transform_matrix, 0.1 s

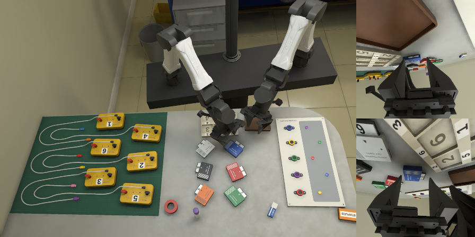R 398 -88 845, 41 36 -84, -65 76 1, 66. L 372 29 851, 48 -49 -73, 76 64 8, 52. Camera 959 -162 1946, -53 -10 -84, 6 99 -15
right matrix: -0.644 -0.648 0.406 0.398 -0.539 0.761 0.360 -0.088 -0.543 0.013 -0.840 0.845; gripper: 0.066
left matrix: -0.430 0.764 0.481 0.372 0.594 0.640 -0.487 0.029 -0.680 0.076 -0.729 0.851; gripper: 0.052

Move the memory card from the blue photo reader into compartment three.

right matrix: -0.642 -0.653 0.401 0.405 -0.552 0.757 0.350 -0.093 -0.532 0.004 -0.847 0.834
left matrix: -0.431 0.764 0.480 0.372 0.594 0.641 -0.487 0.029 -0.679 0.075 -0.730 0.851
